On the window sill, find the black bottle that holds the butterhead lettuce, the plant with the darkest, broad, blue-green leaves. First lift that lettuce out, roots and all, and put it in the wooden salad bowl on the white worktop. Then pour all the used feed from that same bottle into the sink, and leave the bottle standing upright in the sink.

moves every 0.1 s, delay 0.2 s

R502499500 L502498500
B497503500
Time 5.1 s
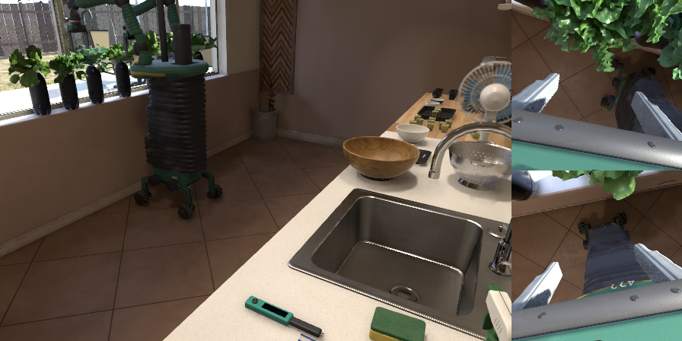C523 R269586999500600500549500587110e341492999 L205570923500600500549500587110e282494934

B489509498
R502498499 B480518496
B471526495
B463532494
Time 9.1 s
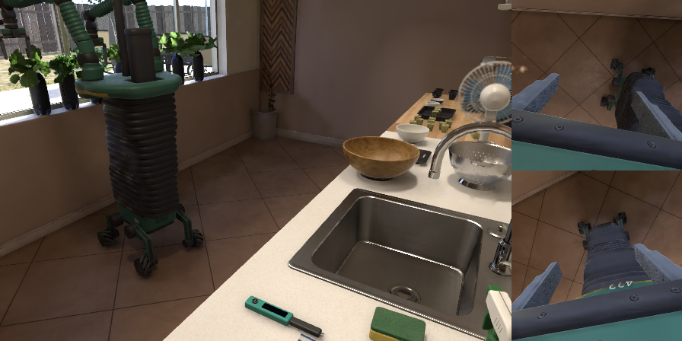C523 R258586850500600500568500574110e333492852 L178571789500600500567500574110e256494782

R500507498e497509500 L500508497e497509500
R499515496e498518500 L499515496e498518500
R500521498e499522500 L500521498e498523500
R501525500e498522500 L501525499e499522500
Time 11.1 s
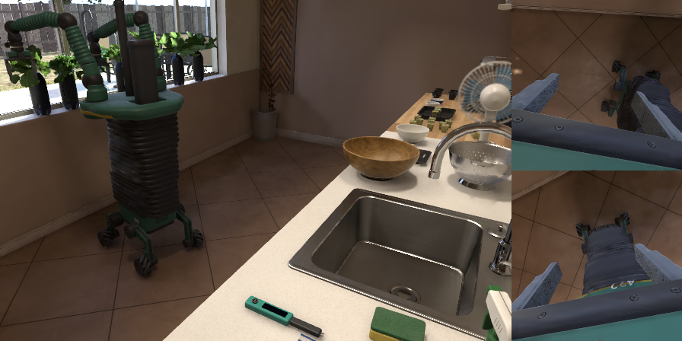C523 R258615851500600500568500574110e332521852 L178599789500600500567500574110e256523782

R471516516500500511500 L506496510503490492500
R463520520500500514500 L506495513504488489500
R459522523501500516500 L507494514504487488500
R458522526502500517500 L508494514505486488496
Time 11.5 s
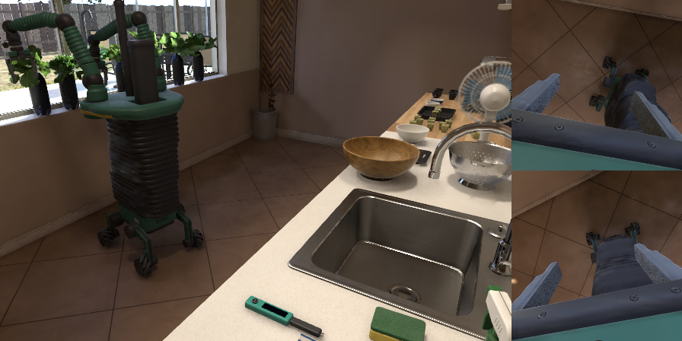C523 R249621856489599500567507574110e329521853 L180598792509600504558492581107e253524783

R460520530503501517500 L509493514505486488500
R462517534504501518500 L508493513505486488500
R464515538505501519500 L508493514505486488500
R467514540506502519500 L508493515505486488495
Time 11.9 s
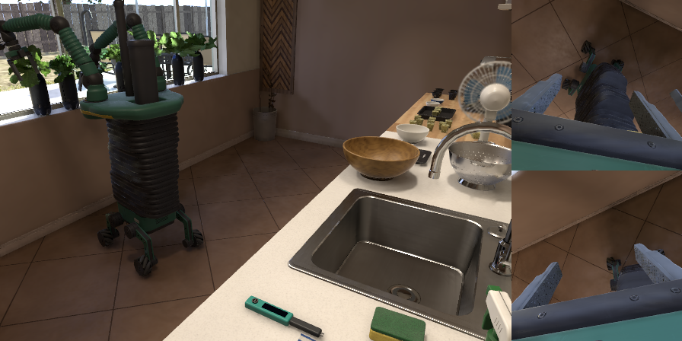C523 R231631867467594503564520574110e320524856 L182596798525596514538477590103e245527784

R472512542508503518500 L508493515504486488500
R477509543509503517500 L507493514504486488500
R481506545510503516500 L507493514505486488500
R485505545511503516500 L507492514505486488496
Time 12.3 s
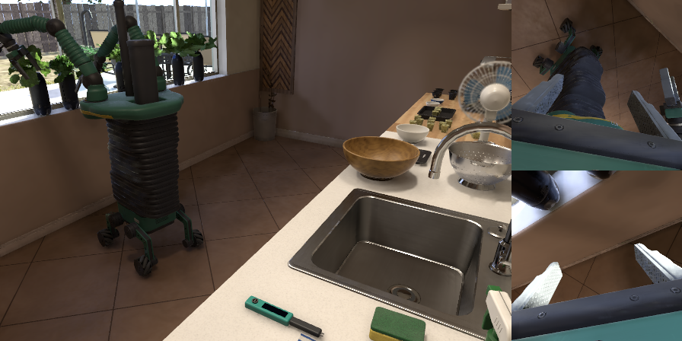C523 R217637885445582513560529575110e312527862 L185594805537589526513467593098e239530784

R490503545512503516500 L507492515505486488500
R496500545513504514500 L507492515505486488500
R501498545514504513500 L507492515505486488500
R504496543514504513500 L506492514505486488496
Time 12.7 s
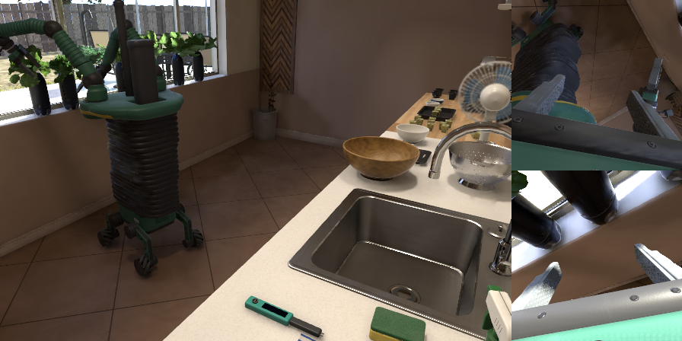C523 R211640904429565527557529577110e304532867 L187591811545579541486461591094e235533783

R508495541515505512500 L506492514505486488500
R512494540515506511500 L506492515505486488500
R516492537515505510500 L505492515505486488500
R519490535516505510500 L505491514505486489495
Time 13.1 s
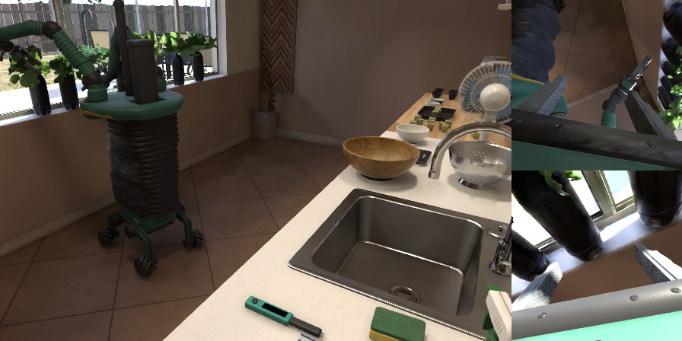C523 R212639922422545543557523579110e297538870 L189588817549567556460460583090e234533782

R521487532516506509500 L505491514505486489500
R524485529516506508500 L505492514505486488500
R527483526516506508500 L504492514505486488500
R526481526516506508500 L504491514504486488496
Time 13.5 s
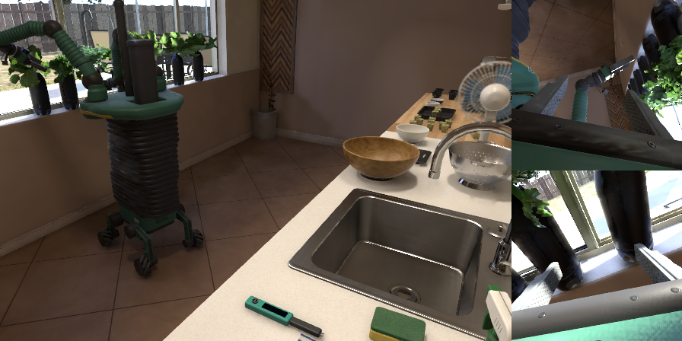C523 R220635936421524557561512579110e292545874 L191585824546554570437464569085e236532781

R513483529514505506500 L504492514504486488500
R498487533511504504500 L504492514505486489500
R483492533506503503500 L503492514505486489500
R476496529 L503492514504486488496
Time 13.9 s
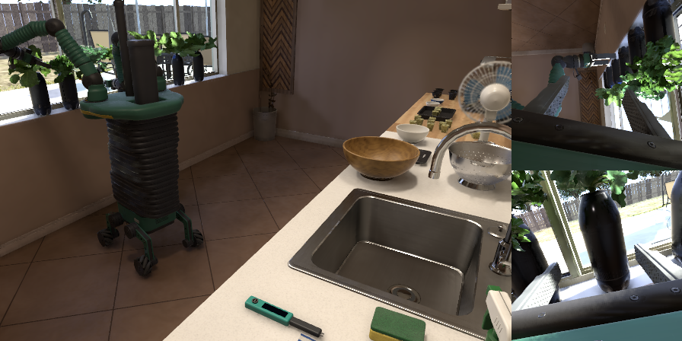C523 R227628948425503566566501575110e288551878 L192582830538541583419473551081e239530781

R477499522 L503492513504487488500
R483499515 L503491513505487489500
R492498508 L503492512505486489500
L503493511504487489497
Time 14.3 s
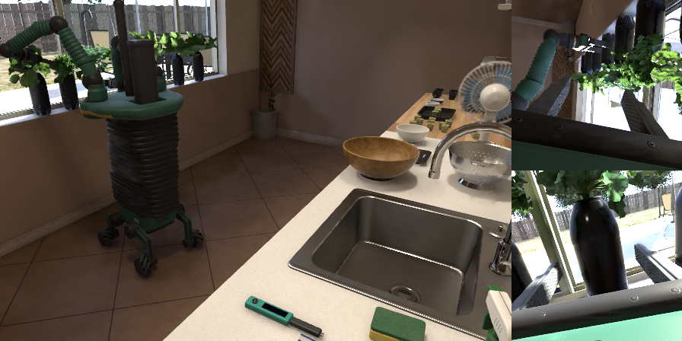C523 R218627960426499567567499574110e285557882 L192580836527530592406486532077e245527780

L503494508503490492500
L503495506502493495500
L502497504501497497500
hold
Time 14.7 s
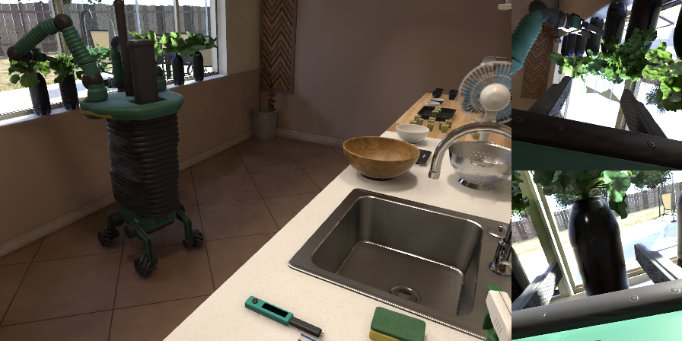C523 R217627961426500567567500574110e285558883 L193578840514522597401499515074e251525780

R501499500 L501499500500500500500
hold
hold
hold
R502498500 L503497500
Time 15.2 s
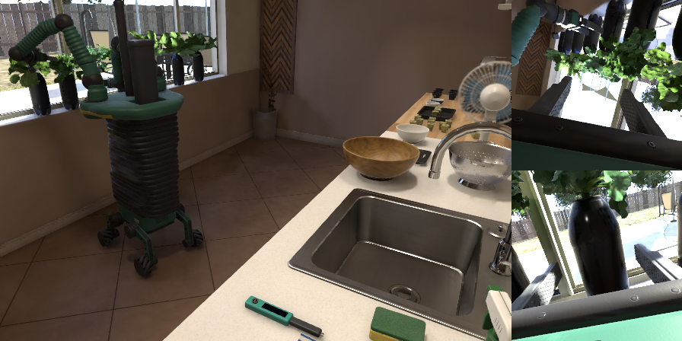C523 R216627961426500567567500574110e285558883 L193577841513521597401501513074e252524780

R503498500 L504496500
hold
hold
hold
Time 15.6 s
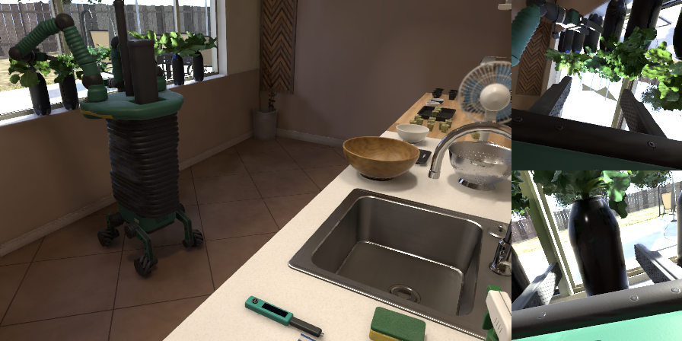C523 R217627961426500567567500574110e285557883 L193577841513521597401500513074e253524780

R500498501
R494501506
R488504511
R484506514
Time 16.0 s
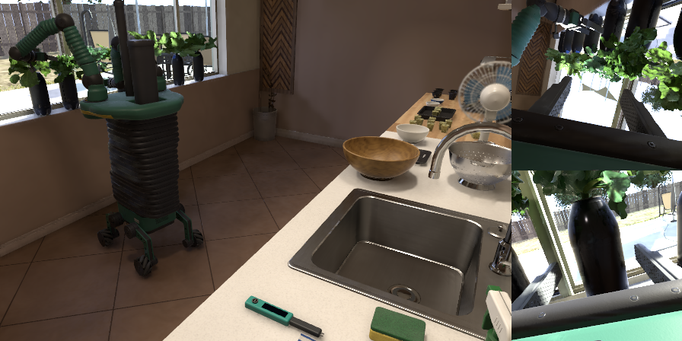C523 R216627961426500567567500574110e285557883 L193577841513521597401500513074e253524780

R482506516499499500500
R481505516
R481503516
R483501516
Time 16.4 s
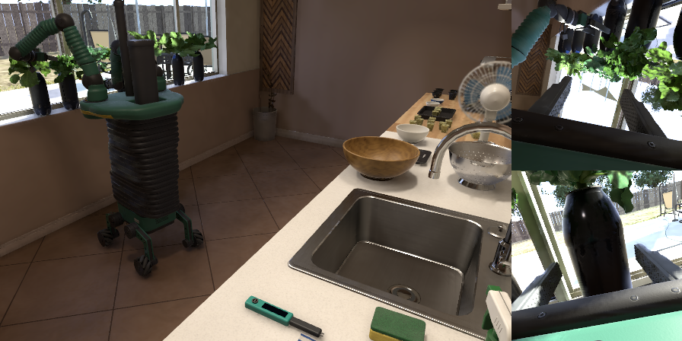C523 R208630968426500567567500574110e283563886 L193577841513521597401500513074e253524780

R485499514
R487499511
R490498509
R491498509
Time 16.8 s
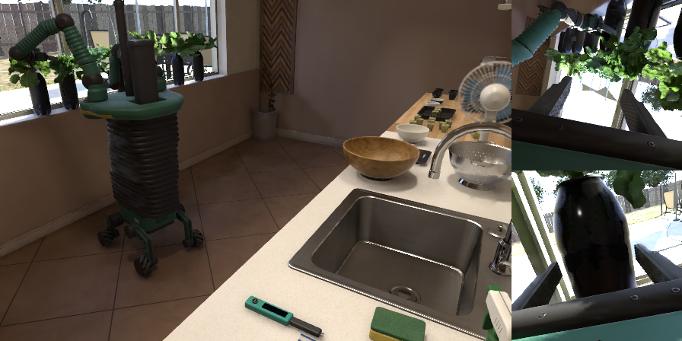C523 R201631975425500567567500575110e282569889 L193577841513521597401500513074e253524780

R491498509
R491499509
R491499509
R492499508
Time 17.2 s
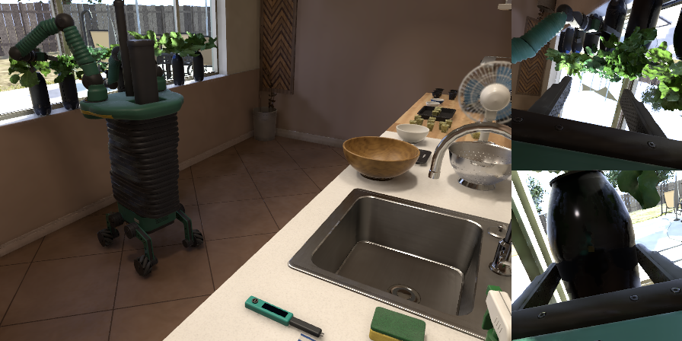C523 R196631979425500567567500575110e281573891 L193577841513521597401500513074e253524780

R493498507
R496498504
hold
R501498500
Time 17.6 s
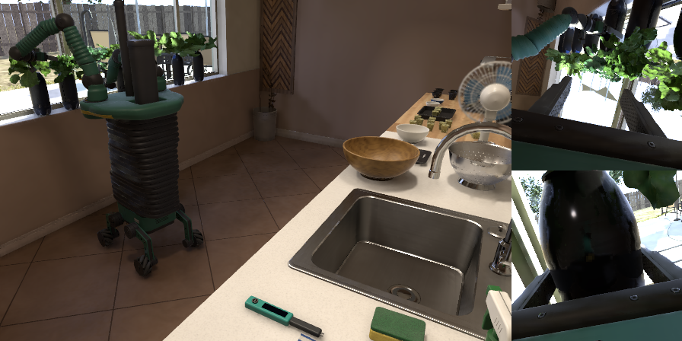C523 R192631982425500567567500575110e281577892 L193577841513521597401500513074e253524780

R501498500500500500460
R502498500500500500460
R502498500500500500460
R501499499500500500490
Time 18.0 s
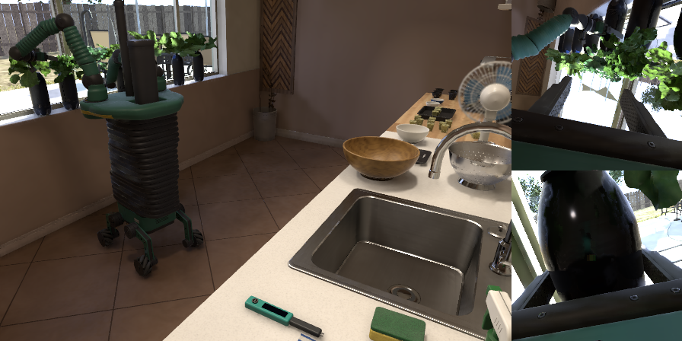C523 R192631983425500567567500575106e281578893 L193577841513521597401500513074e253524780

R501499499500500500490
R501499499500500500490
hold
hold
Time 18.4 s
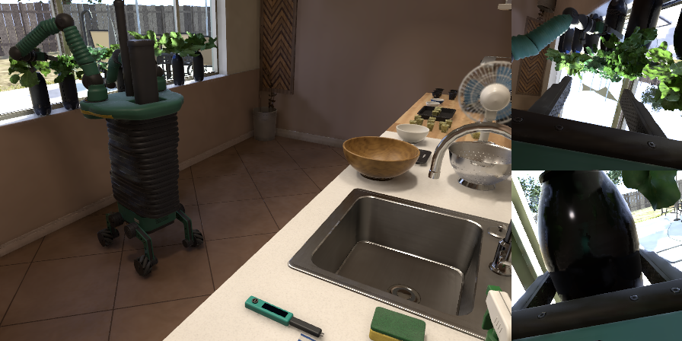C523 R192631983425500567567500575104e281578893 L193577841513521597401500513074e253524780

hold
hold
R505492497 L502498502
R509485495 L503497504501501500500
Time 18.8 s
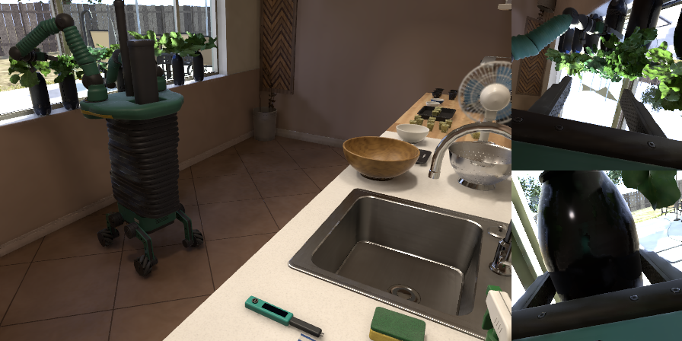C523 R192631983425500567567500575105e281578893 L193577841513521597401500513074e253524780

R515479491501499500500 L505495504502502500500
R522476486502498502500e506475492 L507494504503503500500
R531478480501497502500e508473492 L508493505503503500500
R536481476501495502500 L507493507503503499500
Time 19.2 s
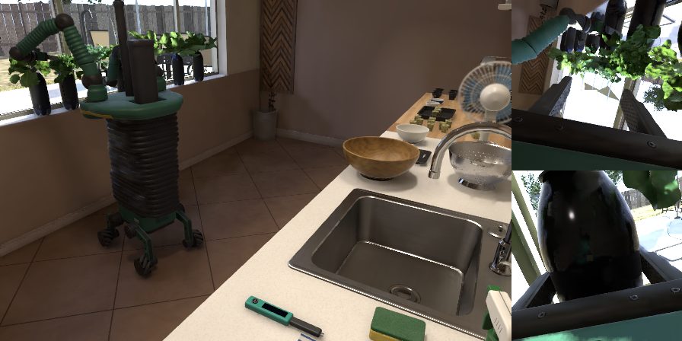C523 R196627980425502566566500575105e282571891 L194576843515519597401501515074e253524780

R539483475502495501500 L508493509504504499500
R540485475502495501500 L509493510504505500500
R538484474502493502500 L509492511505505500500
R535483472502491502500 L509492511505504499500
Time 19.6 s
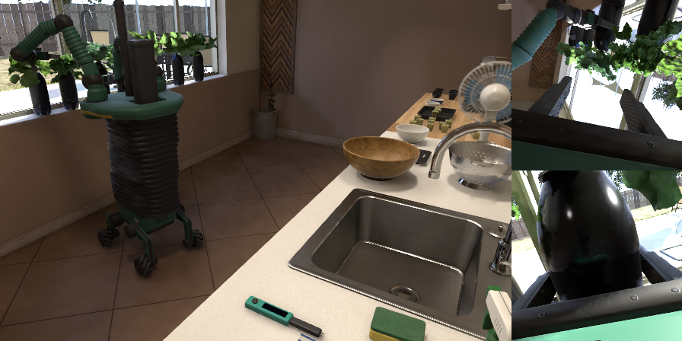C523 R212623969421502561561500579104e287558888 L197574847521514597402501521074e251525781

R525482472502488502500 L509492512504505499500
R515481472502484502500 L510492513504505499500
R509481473502482501500 L510493514504505499500
R509481473502482501500 L510494515504505499500
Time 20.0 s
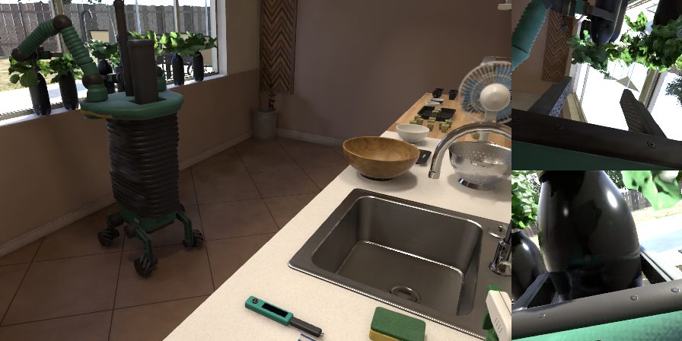C523 R224618956412501548548501588104e294549887 L200571852528508596404500528074e249526783

R509481471501482502500 L511494516504506499500
R510482471501482502500 L511494516503505500500
R510482471501482502500 L511495516502505500500
R511482472502482502500e504499503 L511496516501505500500
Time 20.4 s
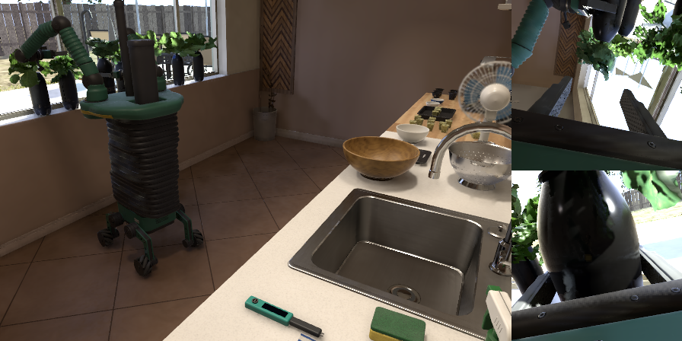C523 R228613944403501522522501597104e300545888 L204569859536502593407500536074e246527785

R511481471502481502500 L510497516501505500500
R509482471501481502500 L510498516501504500500
R506483473501482502500 L510498515501504500500
R502484475501482502500 L511498516500504500500
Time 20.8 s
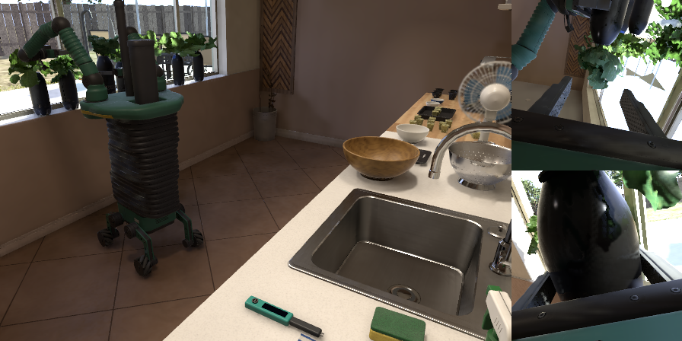C523 R232608932400501495495501600104e303543889 L208568867543501590410500543074e244528787

R499484477501482502500 L510498516500504500500
R498485477501482502500 L509498516500504500500
R497486477501482501500 L510499516500505500500
R498487477500482501500e502506509 L510498515500504500500
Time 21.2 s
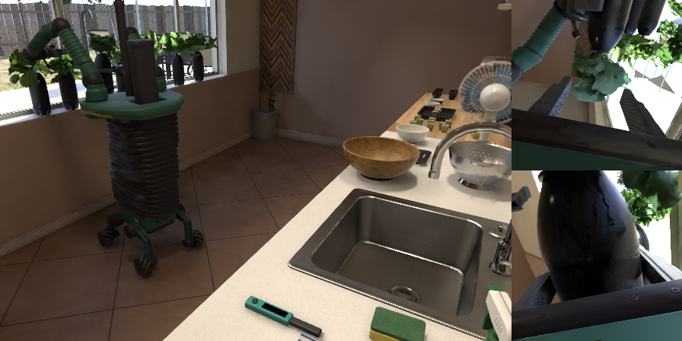C523 R232603921405500468468501595104e303544891 L211568874549500587413500549074e243529790

R498486477500482501500e505506512 L510498514500504500500
R500487479501483501500e504506512 L509498513500504500500
R500488479501484501500e503507511 L508498512500503500500
R500488481500485501500e502508511 L507498510501502500500
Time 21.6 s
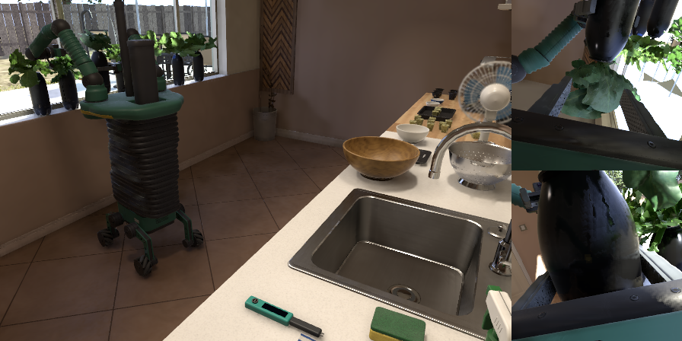C523 R230599912417501444444501583104e304546894 L215568882555500584416500555074e241531793

R500490485500488501500e500507509 L506498507501502500500
R501492489500492501500e500505506 L506498506500502500500
R501494493500496501500 L505499504
L504498503500501500500
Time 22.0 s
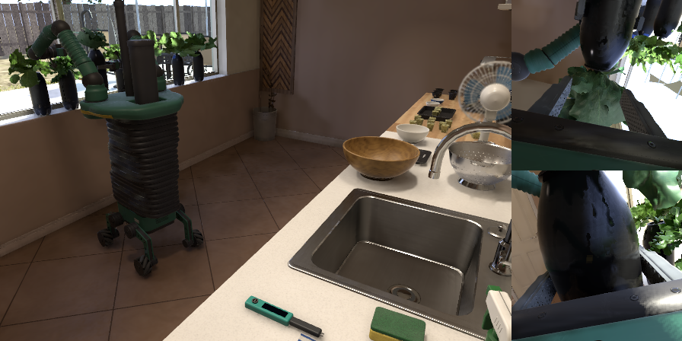C523 R230596905431500428428501569104e305548897 L217568886558500581419500558074e239532796

hold
hold
hold
hold
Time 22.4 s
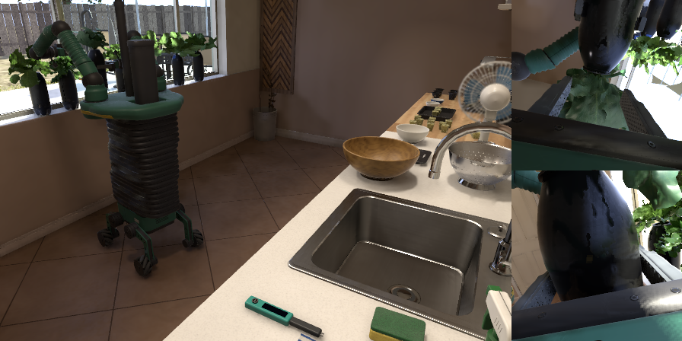C523 R230596904432500426426500568104e305549898 L218568888559500581419500559074e239533797

hold
R501496497 L501498497
hold
hold
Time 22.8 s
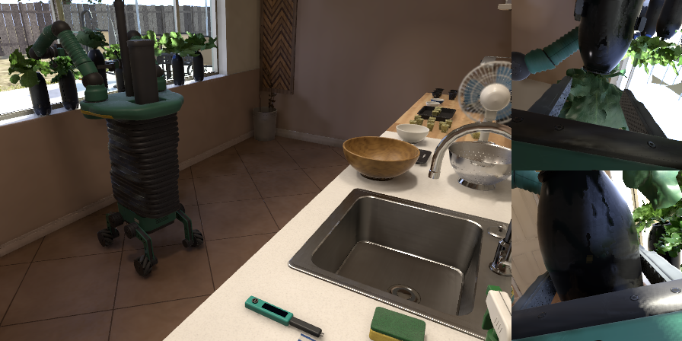C523 R230596904432500426426500568104e305549898 L218568888559500581419500559074e239533797

hold
hold
B499501502
L502499498 B496503508
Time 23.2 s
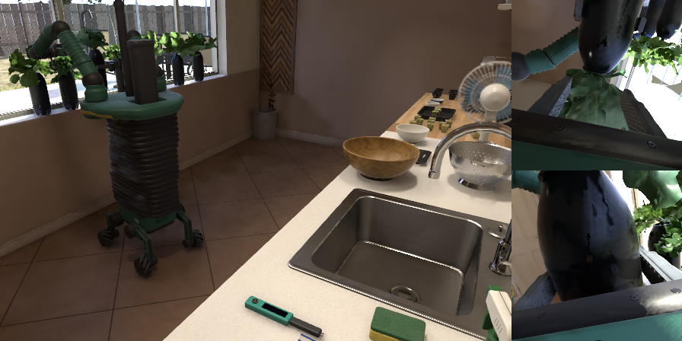C523 R229596904432500426426500568104e305549898 L218568887559500581419500559074e239533797

B492507517
B488511527
B484514535
B480517543
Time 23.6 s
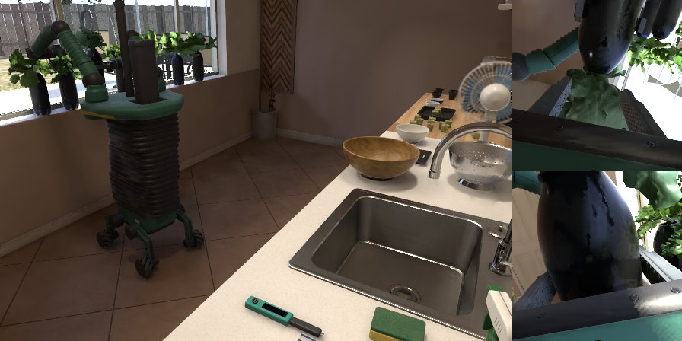C523 R227596898435500424424500565104e303549895 L216569881556501583417500556074e239533792

B476519551
B472521557
B470524563
B468526569
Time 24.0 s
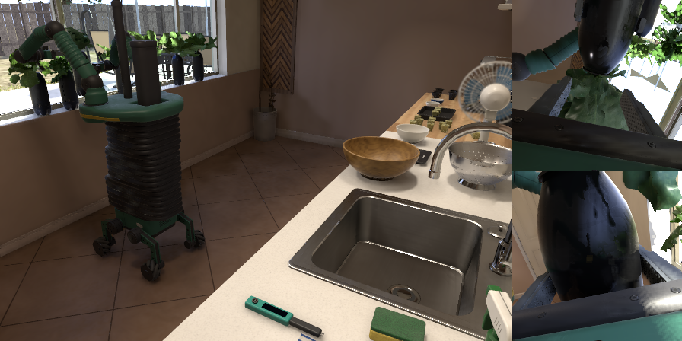C523 R216596870447500415415500553104e293549880 L208569852543500590410500543074e244533770

B465527573
B463528576
R503496498 L503497498 B462529578
L504497499500500501500 B462529578
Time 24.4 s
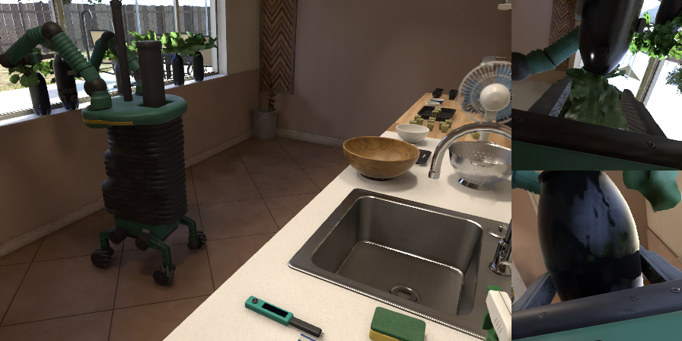C523 R208596827467500406406500533104e282549854 L204569807523500597403500523074e257533736

B462528578
B463528578
B464528575
B466527572
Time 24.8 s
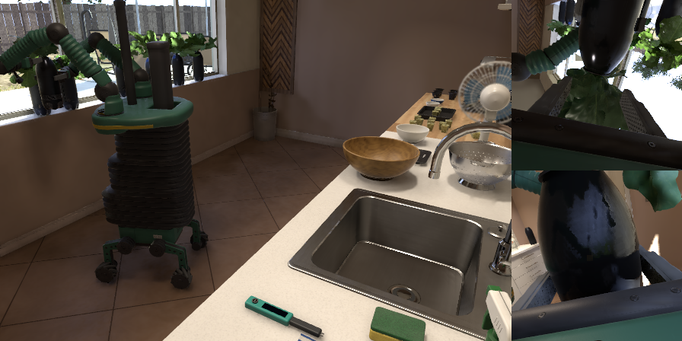C523 R211596777491500400400500509104e276549822 L212568757498500600400500498074e281533702

L502498502 B468525568
B470523562
B473521555
B477518549
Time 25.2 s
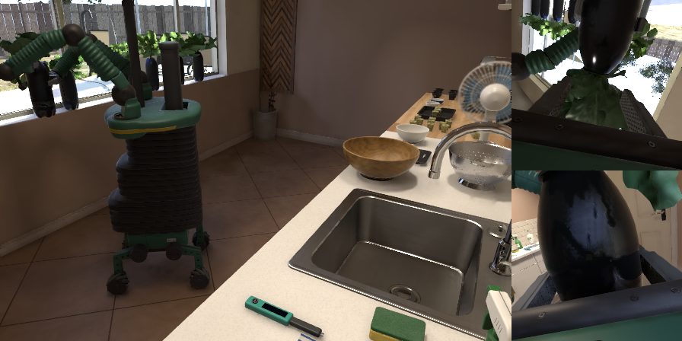C523 R224596735513500401401500487104e277549792 L230568715477500597403500477074e309533676

B481516542
B485513533
B489509524
B493506515
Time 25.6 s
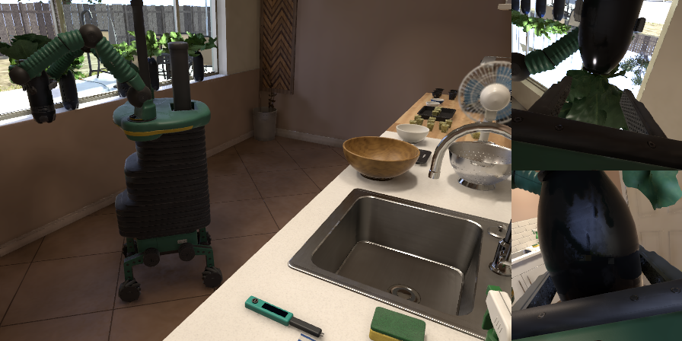C523 R238596709527500404404500473104e282549773 L246568691463500593407500463074e332533662

B497503507
B500501504
B503503508
B505506515
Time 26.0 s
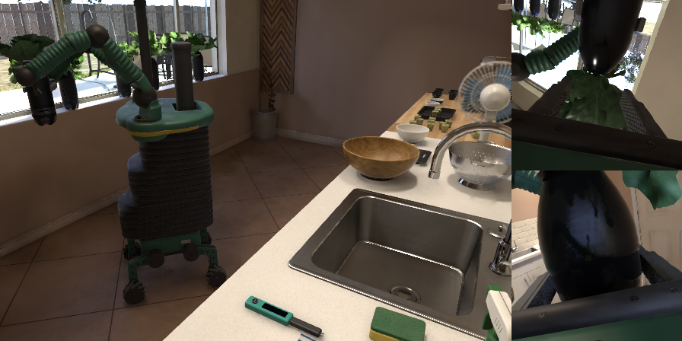C523 R242596703531500405405500469104e284549766 L251568685459500591409500459074e340533658

B507509522
B509511528
B511514535
B513516541
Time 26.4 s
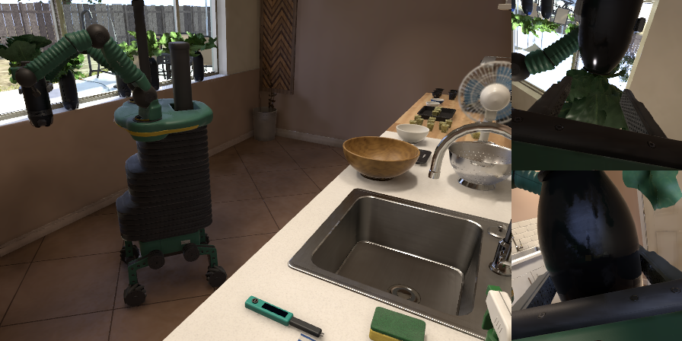C523 R242596693536500407407500464104e282549759 L252568676454501589411500454074e342533654

B515518546
B516520552
B517523558
B518525562
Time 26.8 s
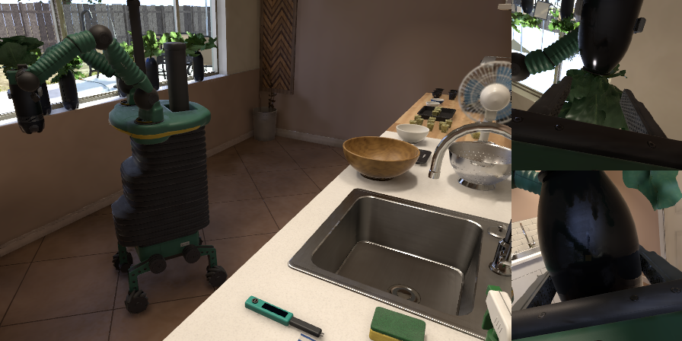C523 R246596666548500412412500452104e277549739 L258568650443500582418500443074e349533642

B519526566
B520528570
B522529573
B523530576
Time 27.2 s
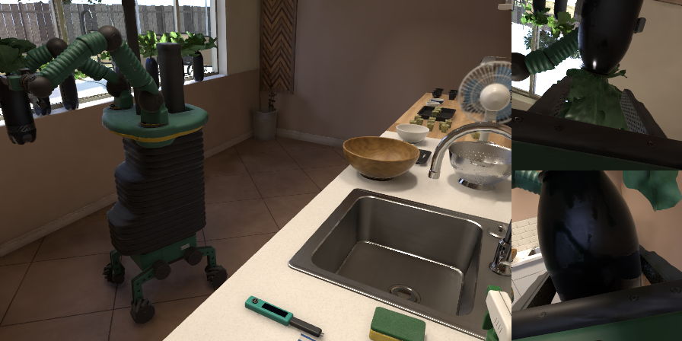C523 R258596629565500424424500435104e274549707 L273568615427500569431500427074e364533626

B523531579
B523532580
B523533581
B523533582
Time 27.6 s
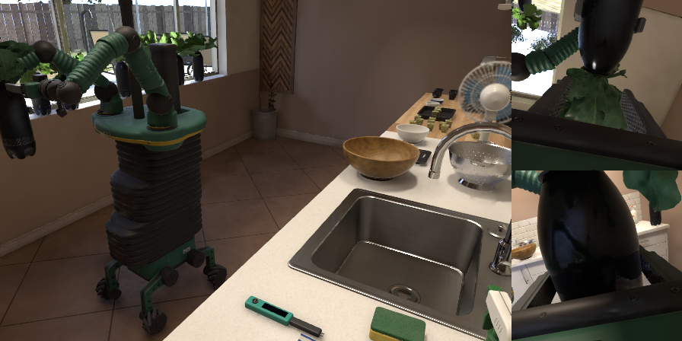C523 R282596588581500442442500419104e279549668 L300569578413500549451500413074e385533611

B523533581
B524533581
B524532580
B522531578
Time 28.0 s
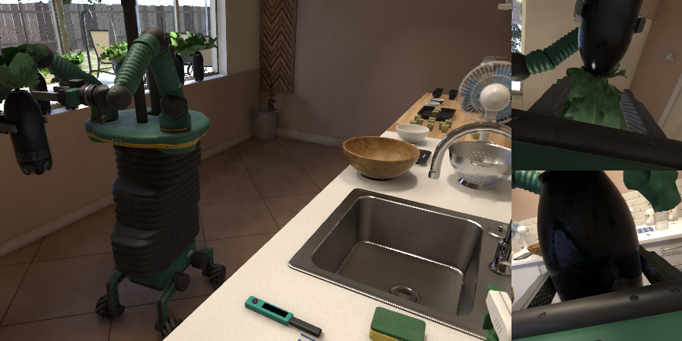C523 R318596552593500464464500407104e294549629 L338568547403500526474500403074e412533601

B522530576
B522529574
B520528570
B519527566
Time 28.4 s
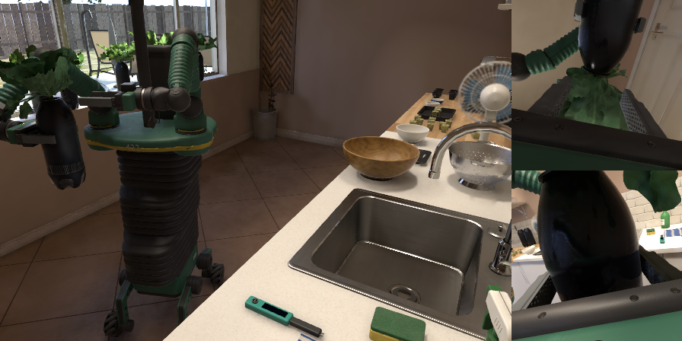C523 R360596527599500488488500401104e318549596 L380568528400500502498500400074e439533597

B518525562
B517523558
B516521553
B514518547
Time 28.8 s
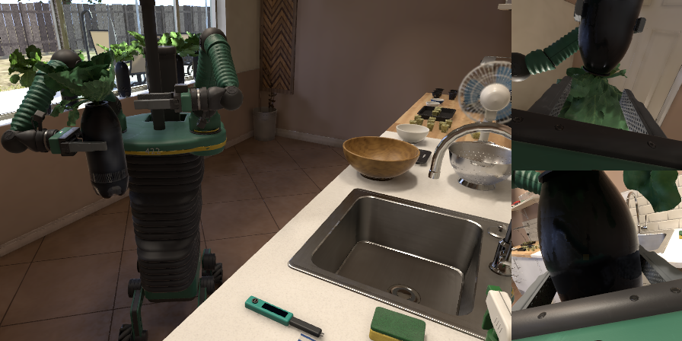C523 R398596515600500508508500400104e344549574 L418569519402500481519500402074e462533600

B512516541
B511514535
B509511529
B507508523
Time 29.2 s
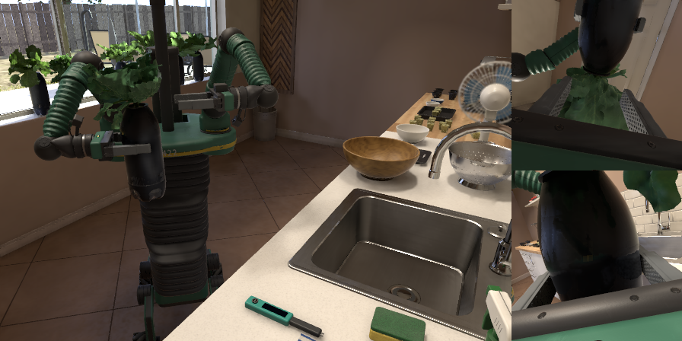C523 R426596512598500522522500402104e365549561 L445568519405500468532500405074e478533604

B505506516
B503504509
B502502505
B507502508
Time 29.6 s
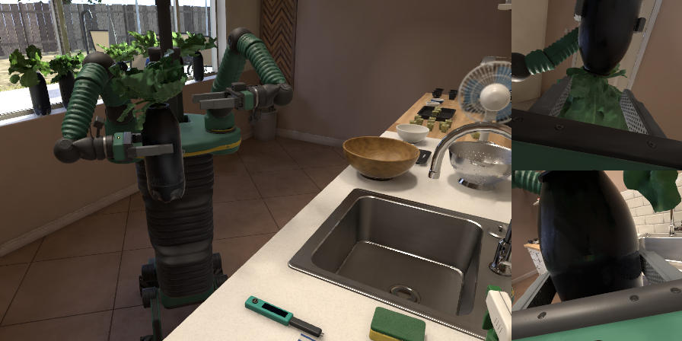C523 R439596511596500528528500404104e376549556 L457569519408500462538500408074e485533607

B515504518
B524507530
B533511541
B542514551
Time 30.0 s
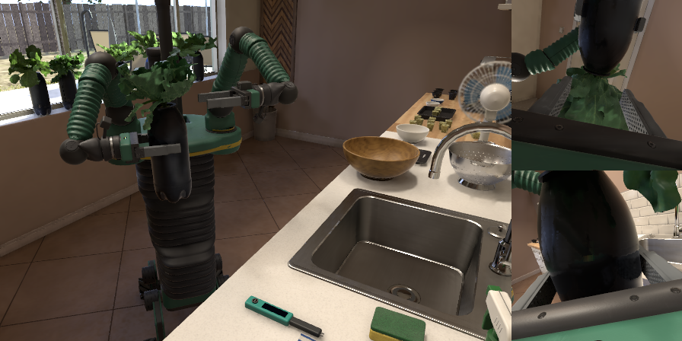C523 R445595509595500532532500405104e382549552 L463568518409501458542499409074e489533607

B548517559
B553519566
B557520571
B559520574
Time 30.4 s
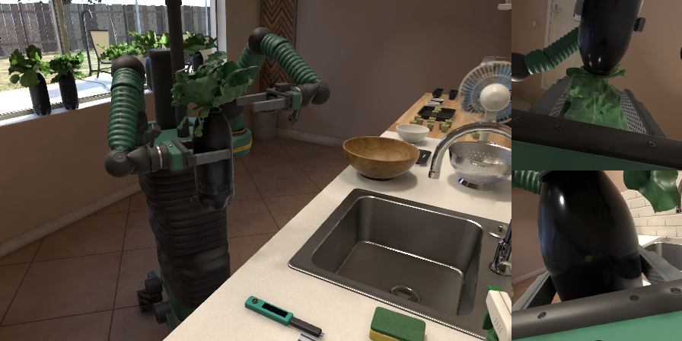C523 R481596499588500547547500412104e408549533 L497569511418501443557500418074e505533604

B560521575
B559521574
B557521571
B553519566
